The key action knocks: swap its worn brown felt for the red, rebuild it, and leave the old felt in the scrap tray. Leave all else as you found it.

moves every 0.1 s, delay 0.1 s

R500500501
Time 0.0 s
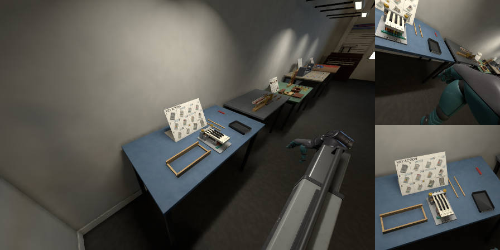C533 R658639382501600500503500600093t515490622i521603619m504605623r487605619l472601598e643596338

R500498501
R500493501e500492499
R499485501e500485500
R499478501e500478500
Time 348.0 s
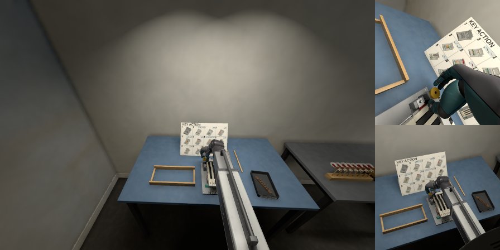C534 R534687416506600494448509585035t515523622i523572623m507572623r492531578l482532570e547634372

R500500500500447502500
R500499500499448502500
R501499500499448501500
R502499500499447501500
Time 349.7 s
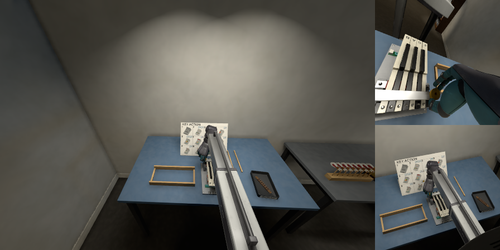C534 R534688416504600507445508417028t515526622i523570623m507568623r492531578l482532570e545635413

Rt500499500i500496500m500495500
Ri500496500m500495500
Ri500496500m500499500
Ri500496500
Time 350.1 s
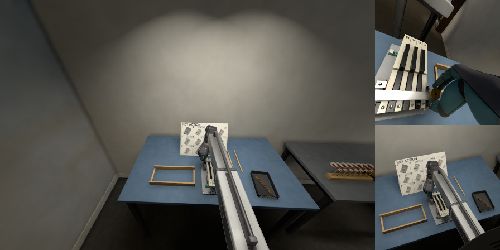C534 R534688415504600507445508417025t515525622i523565623m507564624r492531578l482532570e545635413

Ri500496499
Ri500496499
Rt500506499i500498500m500495499
R501500501t501515496i499494499m499491497r500499496l501499497
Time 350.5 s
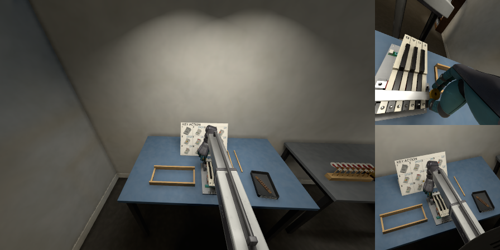C534 R534688415504600507445508417024t515525622i524563623m507565623r492531578l482532570e545635413

Rt502521493i498491497m499489495l501499496
Ri498490497m499489495r500499496l502499496
R500500501500505500500t501519494i499489497m500488495r500499496l502499496
R500500501500515500500r500499496l501499496
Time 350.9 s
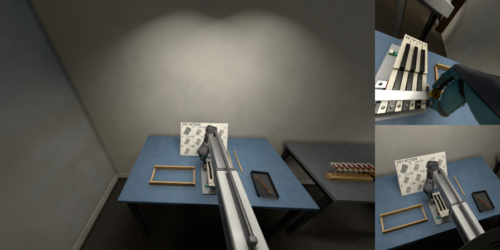C534 R534688416504600507444508417020t516528621i523562622m506563623r492530575l483531566e545635413

R500500501500529500500t501520493i498488497m499487495r500499496l501499496
R500500501500542500500t501521492r500499496l501499496
R500500502500550500500r500499496
R500500502500552500500r500499496l500500498
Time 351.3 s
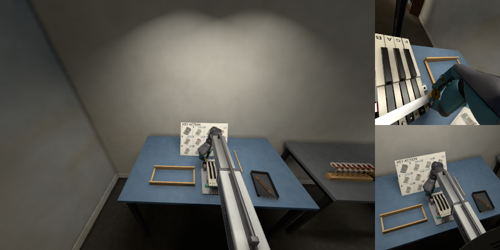C534 R534688416507600504413508452019t515528621i523561623m506563623r492529570l484530561e551635407

R500500502501552500500t502521493r500499496
R500500503501553500500
R501500503501553500500r500500496l500501499
R501500503501552500500
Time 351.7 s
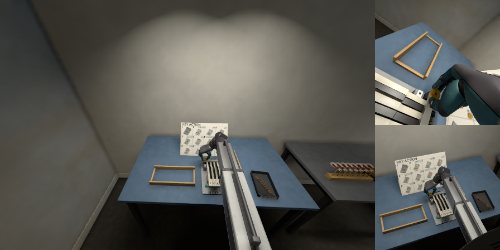C534 R533688416508600498404508526019t516528622i523562623m506563623r492528567l483530559e556635391

R502500502501552499500
R502501502500552499500
R503501502500553499500t501521492r500500497l501501500
R503501501501553499500
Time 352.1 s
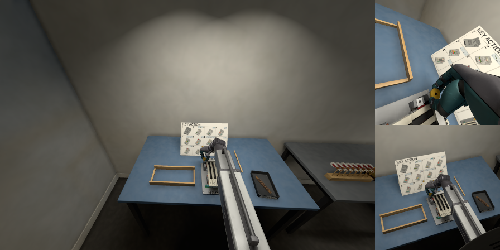C534 R534688416504600493449508585019t516528622i523562623m506563623r492528565l483531557e550634375

R503501501501552499500
R503501501500552499500
R503501500500552499500
R503501500500553499500
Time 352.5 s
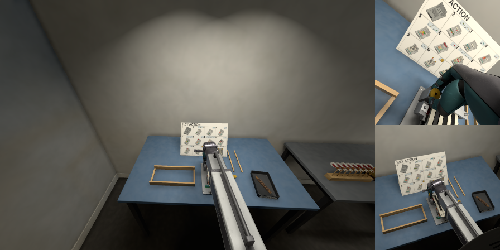C534 R534688417498600493522508597019t516528622i523562623m506563623r492528564l483531556e537634368

R503501499500553499500
R503501499499553499500t500521493
R503501499499553499500
R502501498499553499500
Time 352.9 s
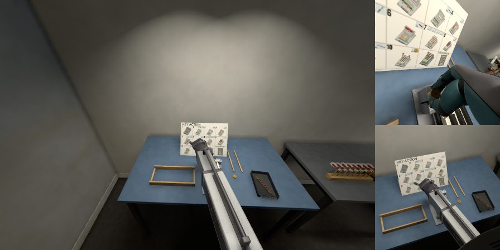C534 R534688417494600497583507555019t516528622i523562623m506563623r492528564l483531556e523634374

R502501498499552500500
R501501498499552500500t499522492r499501499
R501501498499553500500
R500501498499553500500
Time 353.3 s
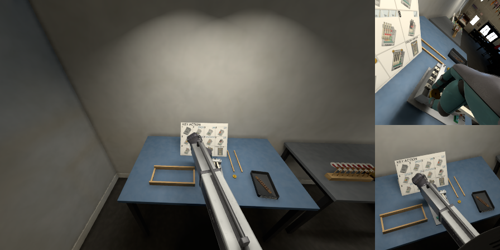C534 R535688416493600503598507482019t515528622i523561623m506562623r492529564l483531556e516635390

R500501498499547501500
R499501499498537501500
R499501499499523501500
R499501499499510501500
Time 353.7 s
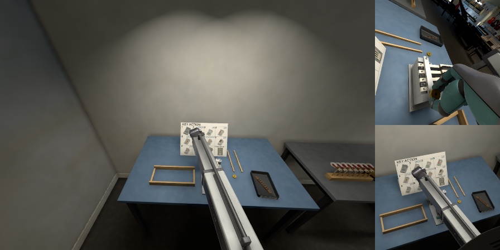C534 R535688416496600506570507429019t514528622i523561622m506563623r492529564l483531557e519635405

hold
hold
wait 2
Rt501511497i499495499m500494498r500500499l500499500
Rt500499500i500499500m500499500r500500499l500500499
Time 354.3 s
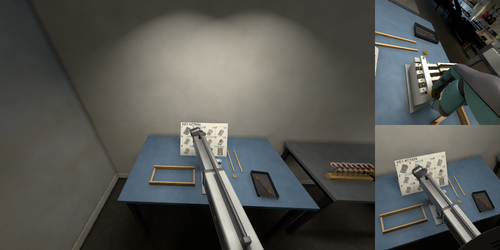C534 R535688416496600506566507425019t514528622i523561622m506563623r492529564l483531557e520635407

Ri500501500m500501500r499500500l501500500
Rr500500501l500501500
Rt499500500i500501500m500501500r500500501l500500501
Rt499500500i500501500m500501500r500500499
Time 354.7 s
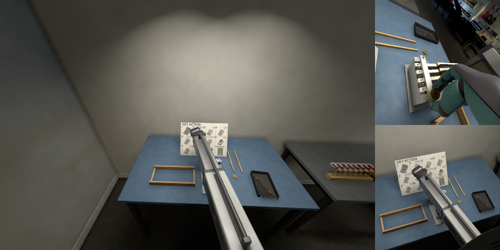C534 R534688416496600506566507425023t514525622i523563623m506564623r492529565l483531556e520635407

Rt499496500i500507500m500505500r500501500
Rt500494500i500512500m500508500r500501505l500501504
Rt501496499i500509499r500501506l500500506
Rt501500500i500504500r500500504l500500510
Rt501502500i500499500r499501508l499501507
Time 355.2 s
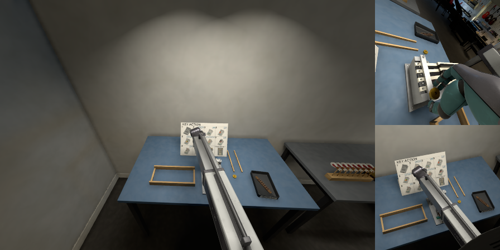C534 R534688416495600506566507426036t514521622i523573623m506571623r492530569l483532560e520635407

Rm501500499
R501499501500495500500l500500505
R501499501500484500500r500501502l501500504
R501499500500471500500
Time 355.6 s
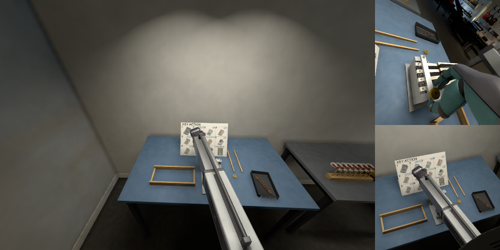C534 R534688416495600506568507427035t515522622i523572623m506572623r491531577l482532567e520635406

R502499501500458500500l500501502
R502499501500451500500
R501499501501447500500
R500499501501447501500
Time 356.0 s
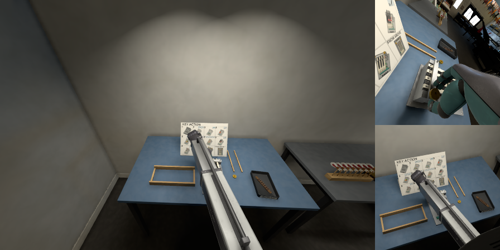C534 R535688416493600502596507473035t515522622i523572623m507572622r491531578l482532570e516635395

R501499501501447500500
R501500501501448500500
R501500500501447501500
R500500501501447501500
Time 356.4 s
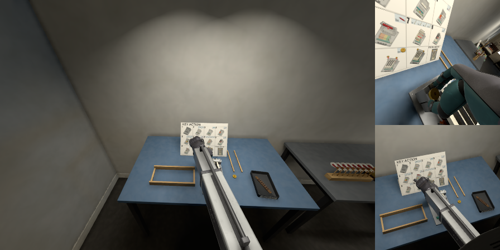C534 R534687416494600496588507548035t515522622i523572623m507572622r491531578l482532570e520634378

R501499501501448501500
R500499501501448501500
R500499500501447501500
R501500500501447501500
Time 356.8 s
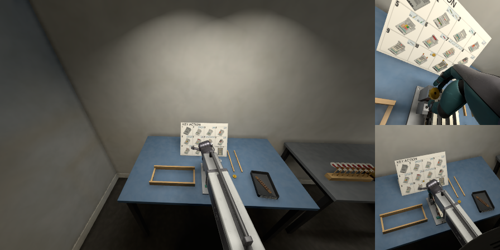C534 R534687416498600492530508595034t515522622i523572623m507572622r491531578l482532570e533634369

R501500501501447502500
R501499501500448502500
R500499501500448502500
R500499501500447502500
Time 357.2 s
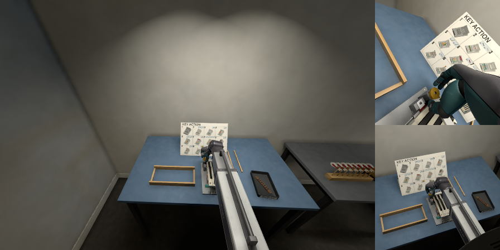C534 R534687416505600493456508589034t515522622i523572623m507572622r491531578l482532570e547634372

R501499501500447502500
R501499500499447501500
R501500500499447501500
R501500500499447501500
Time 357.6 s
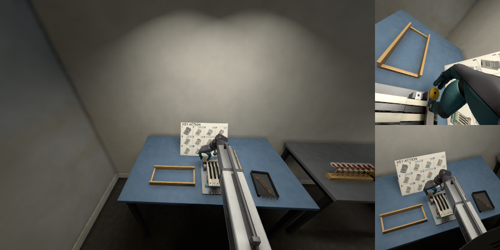C534 R534687416508600498406509534034t515522622i523572623m507572622r491531578l482532570e555634386

R501499500499447501500
R501499500498447501500
R501500500498447500500
R501501500499452500500
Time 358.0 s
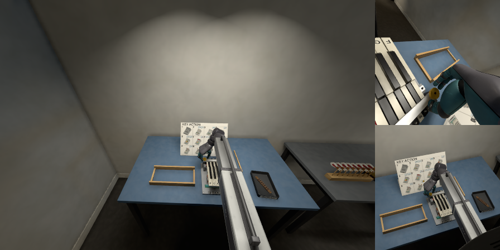C534 R534687416507600504409508460034t515522622i523572623m507572622r491531578l482532570e553634404

R501501500499463500500
R501501500498476500500
hold
hold
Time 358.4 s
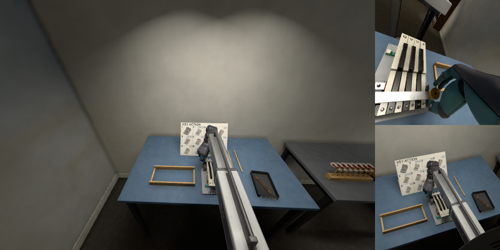C534 R534688416504600507443508418034t515522622i523572623m507572622r491531578l482532570e545635413

R500500500500500500500
hold
hold
Rt500504500i500497500m500497500
Rt500505500i500496500m500496500
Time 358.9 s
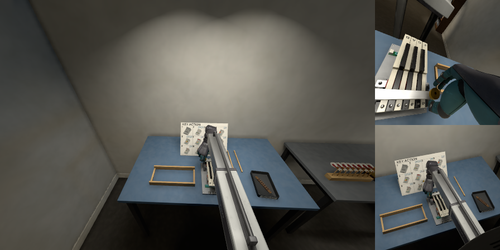C534 R534688416504600506445508417034t515523622i523572623m507572622r491531578l482532570e544635413

Rt500505500i500495500m500496500
Rt500505500i500495500m500496500
Rt500502500i500495500m500496500
Rt500499500i500495500m500496501
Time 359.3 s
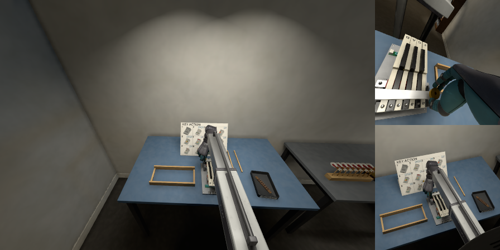C534 R534688416504600506445508417024t515527622i524566623m507567622r491531578l482532570e545635413

Ri500499500m500496501
Rt501505499i500497500m500499500
R501500501t501515496i499493499m499495498r500499497l501499498
Rt502522492i499489497m499492495r500499496l502499496
R501500501500506500500t502517494i499491498m499493496r500499496
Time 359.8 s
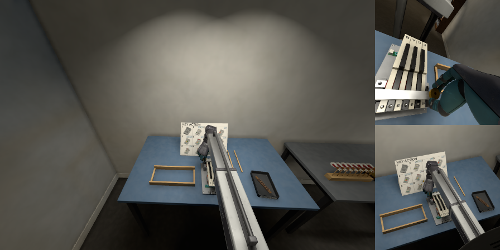C534 R534688416504600506445508417021t515528622i524564623m506564623r491531578l482532570e545635413

R501500500500516500500t502517495i498489498m500492497r500499496l502500496
R500499500500529500500r500499496l501499496
R500500501500542500500t503519494i498488497m500491497r500499496l501499496
R500500501501549500500t504522492i498488497m500491496r500499496l501499496
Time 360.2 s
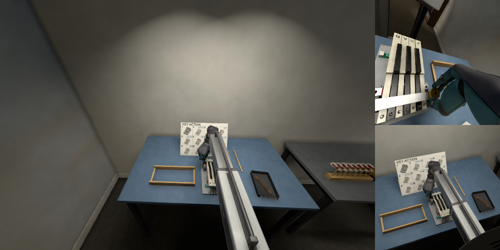C534 R534688416506600505428508431019t514529622i524563623m506564622r492530573l483531564e548635411

R501500501501552500500t504524491i498487497m499490496r500499496l501500496
R501500501500553500500r500499496
R500500501500553500500t505523491i497486496r500499496l500500498
R501500501501553500500r500500496l500500498
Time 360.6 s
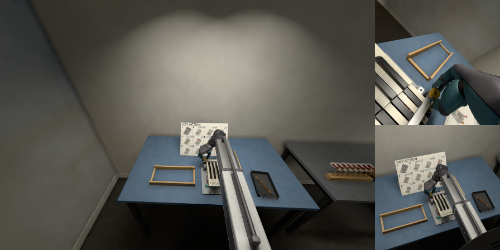C534 R534688416508600499400508497019t513529622i524563623m506563622r492529569l484530559e556635396

R501500501501553500500
R501500501501553500500
R501500501501553499500r500500497
R501500501501553499500
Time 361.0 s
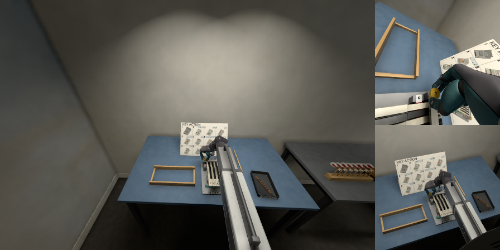C534 R534688416505600494426508567019t514529622i523563623m505563622r492529566l483530557e553634379

R501500501501553499500
R502500501501552499500
R502500501500553499500
R502500500500553498500
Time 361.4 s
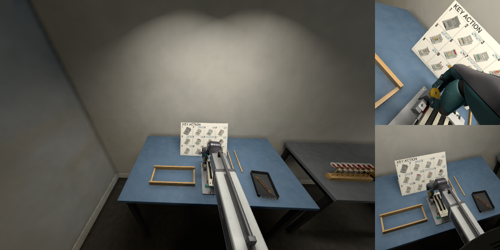C534 R534688416500600492493508599019t514529622i523563623m505563622r492528565l483530557e541634369

R502500500500553498500
R502501500500553498500m500492497
R502500500500553499500
R502500500499553499500
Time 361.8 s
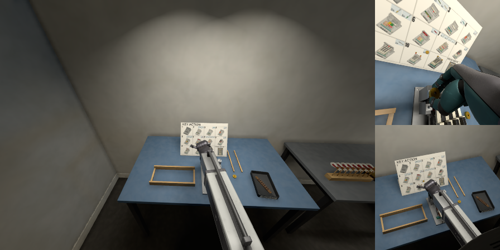C534 R534688416494600494564508577019t515529622i523564623m505563622r492528565l483530557e527634371

R501501500499553499500
R501500500499553499500
R501500500499553499500
R501500500498553499500
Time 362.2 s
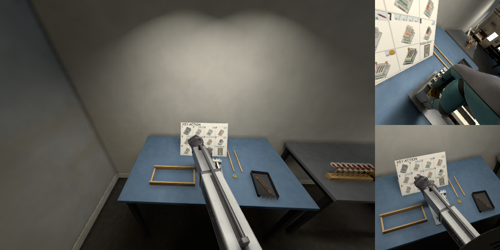C534 R534688416492600501599508511019t515529622i523564623m506563622r492528565l483530557e517635385

R501500500498553500500
R501500500499547500500
R501500500499537500500
R501500500499524500500
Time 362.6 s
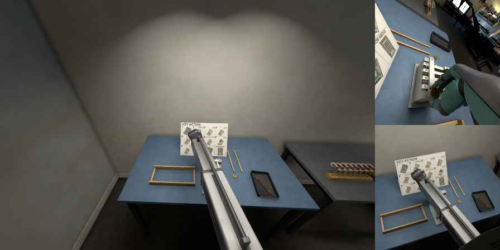C534 R534688416494600506581508442019t514529622i523564623m506563622r492528565l483530557e518635402

R501500500499511501500
R501500500499503501500
hold
hold
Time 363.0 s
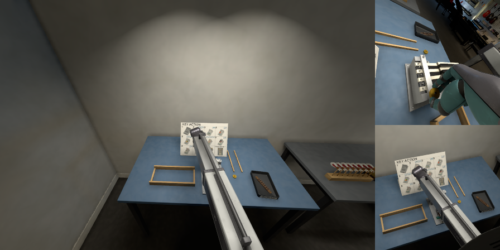C534 R534688416495600507566508425019t514529622i523564623m506563622r492528565l483530557e520635407

hold
Rt502512496i499492498m500496498r500500499
Rt499500500i500499500m500501500r500500501
Rt500499500i500501500r499500500
Rm500501500r500500499
Rt500500499i500501500m500501500r500500499
Ri500501500m500501500
Rt500496500i500505500m500505500r500500501
Rt501494500i500507500m500507500r500500503l500500506
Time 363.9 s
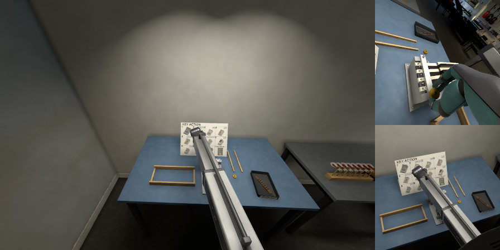C534 R534688416495600506566508425024t514527622i524566623m506565622r492528565l483530557e520635407

Rt501496500i500505500r499502506l500499507
Rm501503500r499502506l499501509
Rt501501500r499502505
Rr500501506l500501504
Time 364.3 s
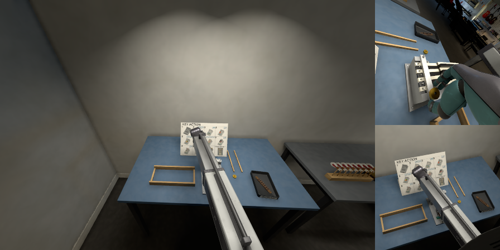C534 R534688416495600506566508425034t515522622i524572623m506572622r492530572l482530565e520635407

R501500501500494500500r500501503
R501499501500484500500r500501503l501501502
R501498500500471500500l500502504
R502499501500458500500l500501502
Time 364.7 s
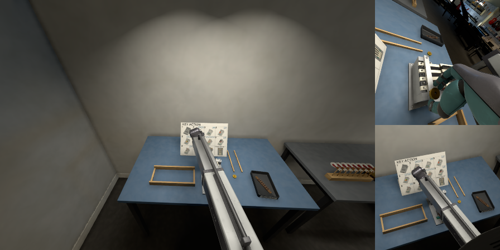C534 R534688416494600505577508437034t515523622i524572623m507572622r491531577l482531568e519635405

R502499501500451500500l500501502
R501499501500448500500
R500499501501447500500
R501500501501447500500
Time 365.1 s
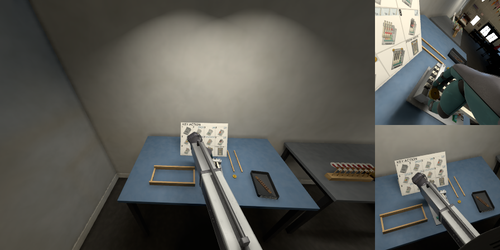C534 R534687416492600499600508502034t515523622i524572623m507572622r491532578l482532570e516634391

R501500501501448501500l500500501
R501500501501447501500
R500499501501447501500
R500499500501447501500
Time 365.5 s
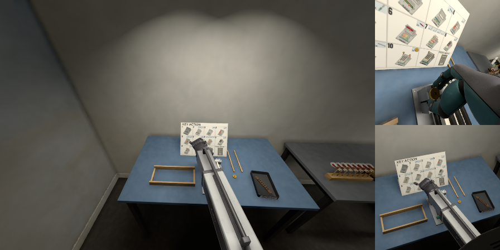C534 R534688417495600493570508571034t515523622i524572623m507572622r491532578l482532570e523634375

R500499500501447501500
R501500501501447501500
R501500501501447502500
R501499501501448502500
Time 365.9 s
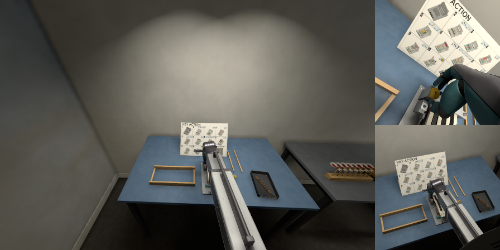C534 R534688416501600491502509600034t515523622i524572623m507572622r491532578l482532570e536634368

R501499501501448502500
R500499501500447502500
R500499501500447502500
R500499501500447502500
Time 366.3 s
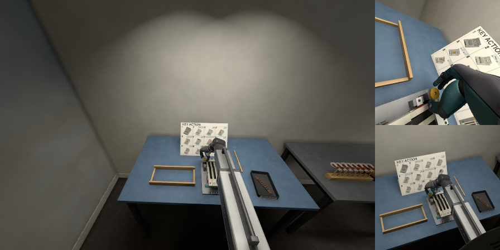C534 R534687416507600494432509573034t515523622i524572623m507572622r491532578l482532570e550634375

R501499500499447501500
R501499500499447501500
R501500500499447501500
R501500500499447501500
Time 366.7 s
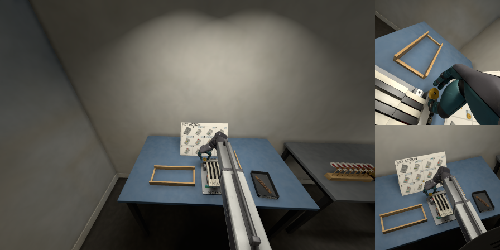C534 R534687416509600501401509506034t515523622i524572623m507572622r491532578l482532570e556634391

R501500500499447501500
R501500500498447500500
R501500500498453500500
R501501500499463500500
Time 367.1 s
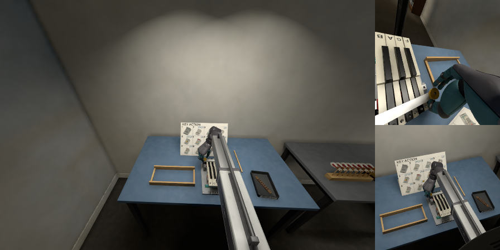C534 R534687416506600506424509436034t515523622i524572623m507572622r491532578l482532570e551634407

R501501500499477500500
R501500500499489500500
hold
hold
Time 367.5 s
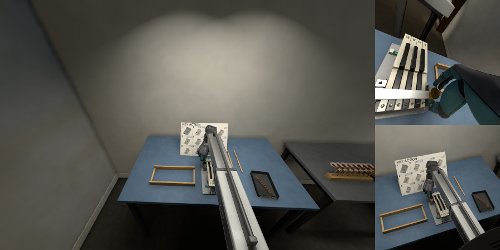C534 R534688416504600507446508416034t515523622i524572623m507572622r491532578l482532570e545635413

Rt500501500i500496500m500499500
Rt500505500i500493500m500496500
Ri500493500
Rt500504500i500492499m500496500
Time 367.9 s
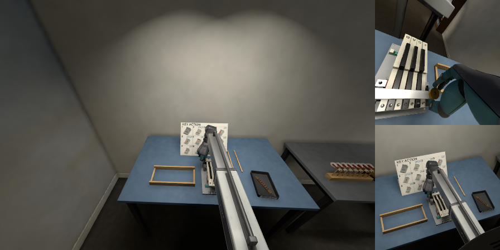C534 R534688416504600507446508416028t515526622i524567623m507569622r491532578l482532570e544635413

Rt500504500i500495499m500496500
Rt500501500i500498499m500496500
Rt500499500i499499500m500496500
Rt500504499i499498500m500499500
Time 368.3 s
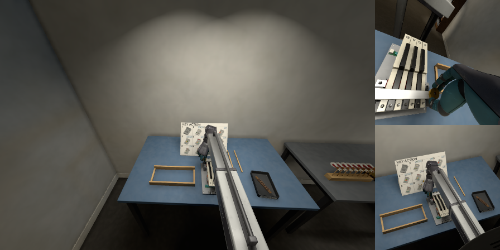C534 R534688416504600507446508417023t515527622i524564623m507566623r491532578l482532570e544635413

Rt501513496i499493499m499496498r500499496l501500498
Rt501517495i499491498m499493497l502499496
R501500501500502500500r500499496
R500500500500511500500i498491498m500492497r500499496l502499496
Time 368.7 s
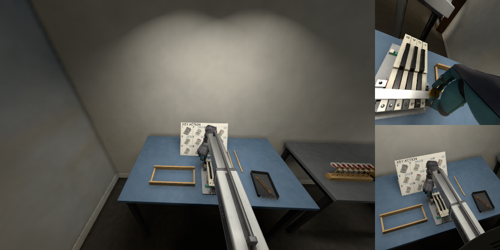C534 R534688416504600507445508417020t515530622i524564623m506565622r492531576l483531567e544635413

R500500500500522500500i498490498r500499496l501499496
R500500501500536500500t502515495r500499496l501499496
R500500501500546500500r500499496l501499496
R500501501500551500500t502516495r500499496l501500497
